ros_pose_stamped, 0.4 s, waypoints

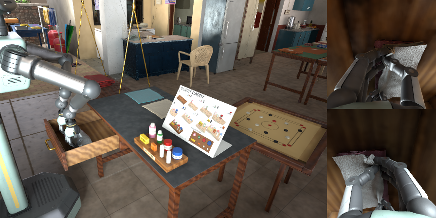R 276 -186 690, 0 -1 -100, -100 -1 0, 1, tips 0 -15 143, 23 -8 142, 0 4 147, -23 5 143. L 277 -17 692, 1 0 -100, 100 1 1, 3, tips 0 16 143, 23 7 143, 0 -5 147, -23 3 145. Base. Camera -11 -1450 1565, 56 70 -45, 79 -61 4
right_pose: {position: {x: 0.2763, y: -0.1863, z: 0.6898}, orientation: {x: 0.709, y: -0.705, z: 0.004, w: 0.005}}
right_gripper: {position: 0.0015}
right_thumb: {thumb_x: 0.0000, thumb_y: -0.0153, thumb_z: 0.1434}
right_index: {index_x: 0.0230, index_y: -0.0083, index_z: 0.1423}
right_middle: {middle_x: 0.0000, middle_y: 0.0039, middle_z: 0.1474}
right_ring: {ring_x: -0.0230, ring_y: 0.0052, ring_z: 0.1434}
left_pose: {position: {x: 0.2767, y: -0.0166, z: 0.6917}, orientation: {x: 0.705, y: 0.709, z: 0.003, w: 0.003}}
left_gripper: {position: 0.0033}
left_thumb: {thumb_x: 0.0000, thumb_y: 0.0159, thumb_z: 0.1431}
left_index: {index_x: 0.0230, index_y: 0.0065, index_z: 0.1428}
left_middle: {middle_x: 0.0000, middle_y: -0.0051, middle_z: 0.1466}
left_ring: {ring_x: -0.0230, ring_y: 0.0034, ring_z: 0.1445}
base: {forward: 0.0000, left: 0.0000, turn_left: 0.000}

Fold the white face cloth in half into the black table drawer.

right_pose: {position: {x: 0.2709, y: -0.1878, z: 0.6919}, orientation: {x: 0.709, y: -0.705, z: 0.004, w: 0.005}}
right_gripper: {position: 0.0355}
right_thumb: {thumb_x: 0.0000, thumb_y: -0.0275, thumb_z: 0.1451}
right_index: {index_x: 0.0230, index_y: 0.0255, index_z: 0.1463}
right_middle: {middle_x: 0.0000, middle_y: 0.0260, middle_z: 0.1459}
right_ring: {ring_x: -0.0230, ring_y: 0.0242, ring_z: 0.1464}
left_pose: {position: {x: 0.2721, y: -0.0167, z: 0.6933}, orientation: {x: 0.708, y: 0.706, z: 0.003, w: 0.002}}
left_gripper: {position: 0.0354}
left_thumb: {thumb_x: 0.0000, thumb_y: 0.0273, thumb_z: 0.1447}
left_index: {index_x: 0.0230, index_y: -0.0268, index_z: 0.1463}
left_middle: {middle_x: 0.0000, middle_y: -0.0253, middle_z: 0.1465}
left_ring: {ring_x: -0.0230, ring_y: -0.0265, ring_z: 0.1467}
base: {forward: 0.0000, left: -0.0001, turn_left: 0.000}
